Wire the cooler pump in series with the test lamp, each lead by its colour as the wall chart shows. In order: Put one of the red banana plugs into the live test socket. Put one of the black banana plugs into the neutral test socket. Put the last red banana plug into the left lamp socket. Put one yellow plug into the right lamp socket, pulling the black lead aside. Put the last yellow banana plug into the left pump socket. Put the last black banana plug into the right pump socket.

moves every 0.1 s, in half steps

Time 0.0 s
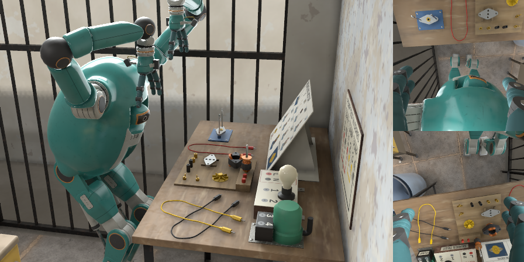C522 R457618632501600500532500595126t500425646i512574647m488574647e396571590 L481595701500600499468499405126t500575645i512426647m488426647e499564770

hold
B500499500
B500497500
B500493501
B501490502
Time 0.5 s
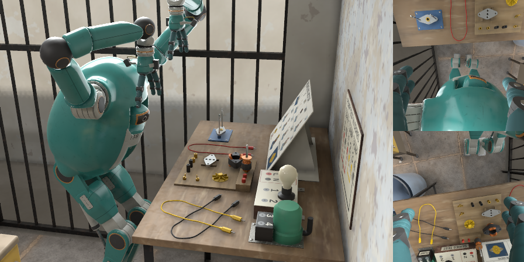C522 R457618631501600500532500595126t500425646i512574647m488574647e396571588 L480595700500600499468499405126t500575645i512426647m488426647e499564768

B501486502
B501483502
B501480503
B501477504
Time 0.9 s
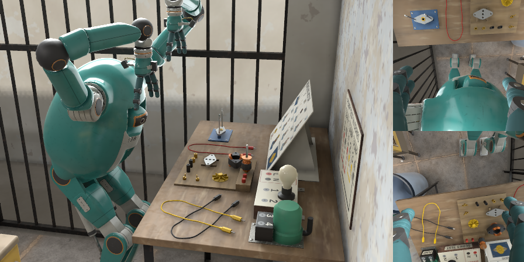C522 R456618624501600500532500595126t500425646i512574647m488574647e395571581 L478595694500600499469499405126t500575645i512426647m488426647e497564762

B501475504
B501472504
B502470504
B502468505
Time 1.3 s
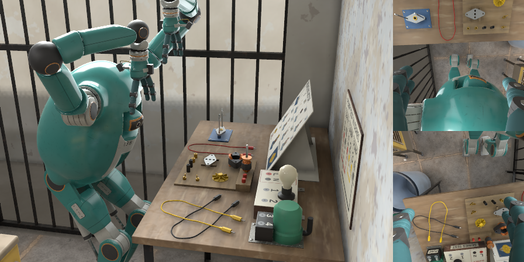C522 R453618614501600500530500595126t500425646i512574647m488574647e393571570 L475595683500600499470499405126t500575645i512426647m488426647e493564752

B502466505
B502464506
B502463506
B502462506
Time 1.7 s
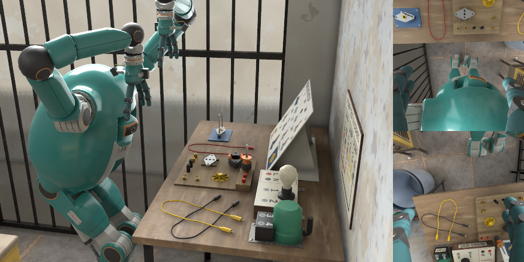C522 R451618599501600500529500596126t500425646i512574647m488574647e391571555 L472595670500600499472499404126t500575645i512426647m488426647e488564739

B502461505
B502461506
B502461506
B502461506
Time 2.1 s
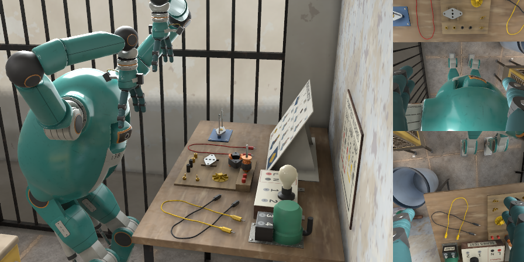C522 R448618584501600500527500596126t500425646i512574647m488574647e390571538 L468595654500600499473499404126t500575645i512426647m488426647e483564724

B502462506
B502462506
B502463505
B502465505
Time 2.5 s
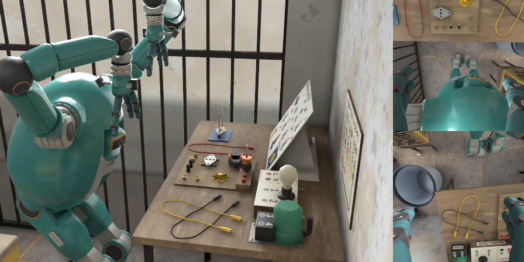C522 R446618569501600500525500597126t500425646i512574647m488574647e388571522 L464595640500600499475499403126t500575645i512426647m488426647e478564709

B502466505
B502468505
B501470504
B501473504
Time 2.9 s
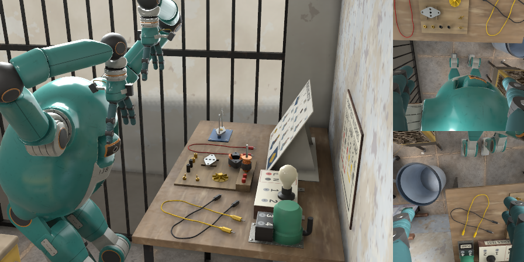C522 R444618557501600500524500597126t500425646i512574647m488574647e387571508 L462595628500600499476499403126t500575645i512426647m488426647e474564696

B501476504
B501478504
B501481503
B501484502
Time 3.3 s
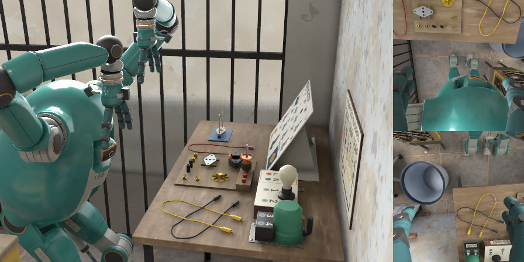C522 R443618547501600500523500597126t500425646i512574647m488574647e386571499 L459595618500600499477499403126t500575645i512426647m488426647e471564688

B501487502
B501490501
B500494501
hold
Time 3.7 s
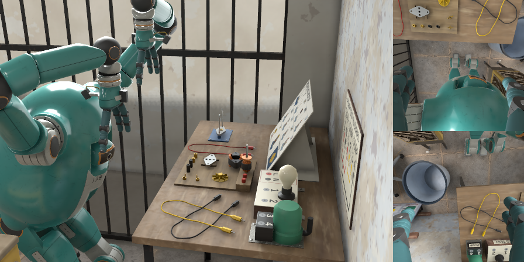C522 R443618542501600500522500597126t500425646i512574647m488574647e386571494 L459595614500600499478500402126t500575645i512426647m488426647e470564684

hold
hold
hold
hold
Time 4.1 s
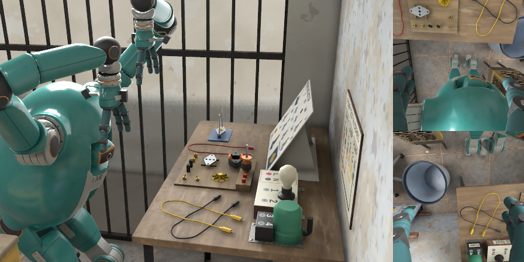C522 R442618543501600500522500597126t500425646i512574647m488574647e386571494 L459595614500600499478499402126t500575645i512426647m488426647e470564684

hold
hold
hold
hold
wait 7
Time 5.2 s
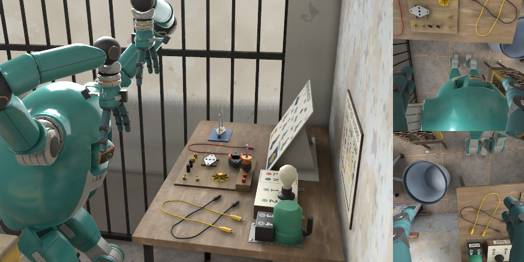C522 R442618543501600500522500597126t500425646i512574647m488574647e386571494 L459595614500600499478499402126t500575645i512426647m488426647e470564684

L508510506500496500500t500497500i500503500m500503500
L517524515500488500500t500489500i500511500m500511500
L538538531500472500500t500488500i500512500m500512500
L558548545500458500500t500490500i500511500m500511500
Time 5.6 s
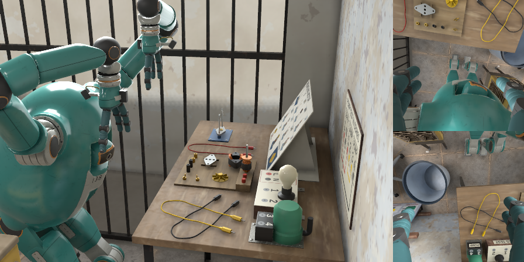C522 R442618543501600500522500597126t500425646i512574647m488574647e386571494 L463600617500600499488499401112t500565646i512436647m488436647e471567688

L568558555500446500500t500493500i500511500m500511500
L574562558500438500500t500494500i500511500m500511500
L575566561500430500500t500494500i500511500m500511500e492538563
L573568560500426500500t500494500i500511499m500511499e488534559
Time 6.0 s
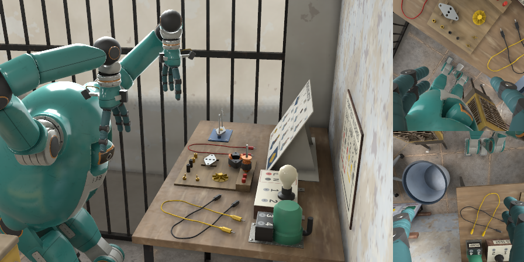C522 R442618543501600500522500597126t500425646i512574647m488574647e386571494 L481615631500600499540499408088t500556646i512451647m488451647e472575702

L573566560500424500500t500493500i500511494m500511494e490536551
L574568558502424501500t500492500i500512489m500512489e493536544
L574570558504424506500t500491498i500512485m500512485e497534532
L571568559504426509500t500491495i500511490m500511490
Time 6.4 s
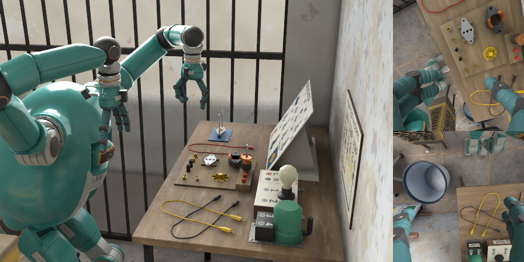C522 R442618543501600500522500597126t500425646i512574647m488574647e386571494 L495628642498600500579502439065t500548646i512466636m488466636e470583712

L571568559506428510500t500491491i500510494m500510494
L571568559509428509500t500490488i500510498m500510498
L570570561510426507500t500489488i500506499m500506499
L570570561510424503500t500491492i500504500m500504500
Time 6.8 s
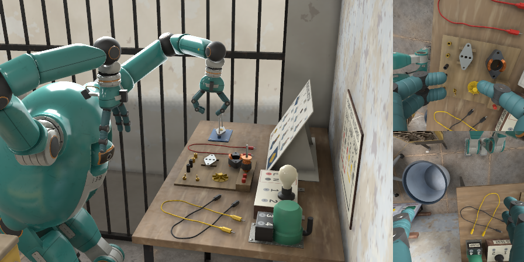C522 R442618543501600500522500597126t500425646i512574647m488574647e386571494 L513645657489599502599511498038t500532631i512477630m488477630e472590715

L570568561507422499500t500493497e505520507
L571566563506420496500t500494499e504516506
L570566565506418492500t500495500
L569566562504418488500t500496500
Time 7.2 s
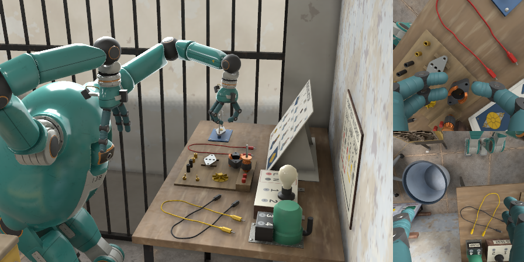C522 R442618543501600500522500597126t500425646i512574647m488574647e386571494 L528660670492600500583507555029t500525629i512479630m488479630e473594716

L569564562500420487500t500494499i500503499m500503499
L570562565498420486500t500499500i500501500m500501500
L570562565497424485500t500497499i500504499m500504499
L566558560495432484500t500501501i500499501m500499501
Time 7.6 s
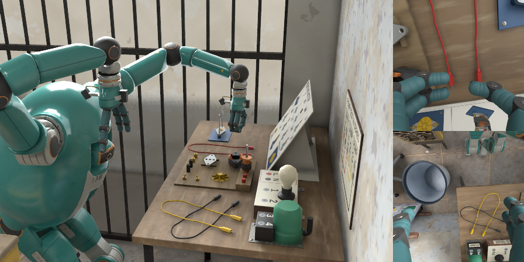C522 R442618543501600500522500597126t500425646i512574647m488574647e386571494 L544673684503600496539503592023t500521629i512481630m488481630e475600718

L555552551496450487500e508516497
L544544538496468491500
L528532521498484495500i500499500m500499500
L512522511
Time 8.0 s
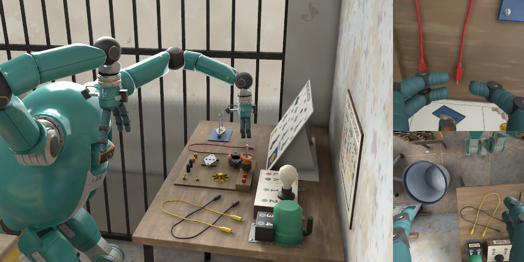C522 R442618543501600500522500597126t500425646i512574647m488574647e386571494 L552682691509599495519504598026t500522630i512479631m488479631e477604716

L505510503
L502502501
hold
hold
L499512497500502500500
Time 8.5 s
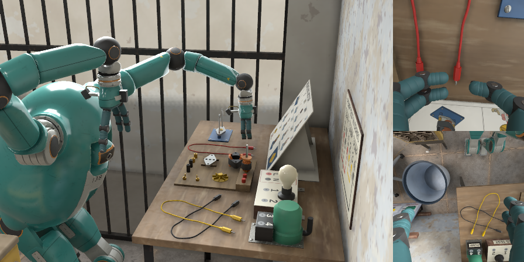C522 R442618543501600500522500597126t500425646i512574647m488574647e386571494 L553683691510599495519503598026t500522630i512479631m488479631e478605716

L498526495500504500500
L498540495500506500500
L498544495500508500500t500499500
L497540496t500497499i500502499m500502499
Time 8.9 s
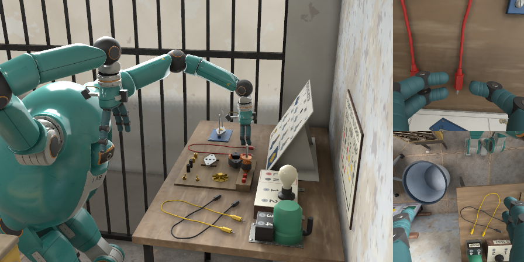C522 R442618543501600500522500597126t500425646i512574647m488574647e386571494 L552690690509599494523503597026t500522630i512479631m488479631e479608715

L498530499500502500500t500499500i500501500m500501500
L500520500t500497499i500502499m500502499
L502510501t500495497i500504498m500504498
L500504500t500493497i500506498m500506498
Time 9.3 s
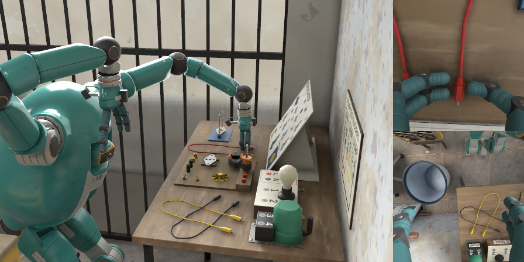C522 R442618543501600500522500597126t500425646i512574647m488574647e386571494 L552695690509599494524503597022t500520629i512481630m488481630e480610715

L500502500t500502501i500499501m500499501
Li500498502m500498502
Lt500500502i500502501m500502501
Lt500496501i500504501m500504501
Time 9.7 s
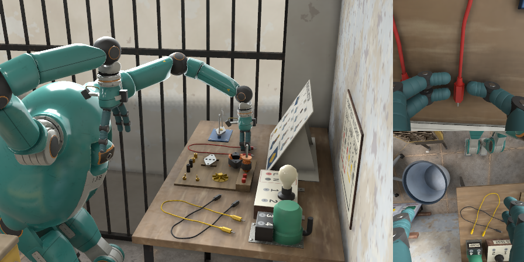C522 R442618543501600500522500597126t500425646i512574647m488574647e386571494 L552695690509599494524503597019t500519629i512483630m488483630e480610715

Lt500495500i500505500m500505500
Lt500495500i500505500m500505500
Li500505500m500505500
Lt500500501i500505500m500502500
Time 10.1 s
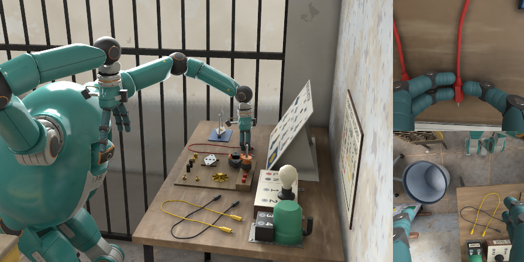C522 R442618543501600500522500597126t500425646i512574647m488574647e386571494 L552695690509599494524503597008t500513630i512488631m488488631e480610715

Lt500502500i500502500m500499500
Lt500498498i500501498m500503498
L500500500t500496497
L500496500t500496498i500501499
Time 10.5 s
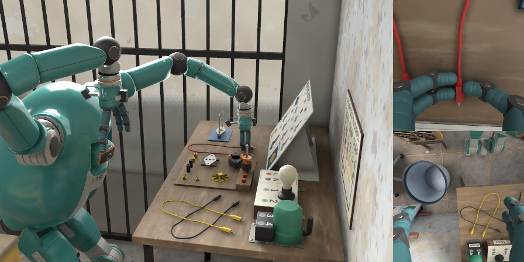C522 R442618543501600500522500597126t500425646i512574647m488574647e386571494 L552695690509599494524503597008t500514629i512490630m488488630e480610715

L500488500
L500476500
L500466500i500503499m500503499
L500464500t500497499m500504499
